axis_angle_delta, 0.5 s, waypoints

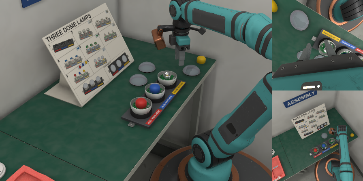R 331 -64 908, -2 -1 -100, -86 51 1, 45. Camera -503 890 1612, 63 -54 -57, -65 -76 0

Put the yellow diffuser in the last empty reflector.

position: 4.5 -20.6 -2.4; rotation: -0.89 0.46 -0.01 2.6
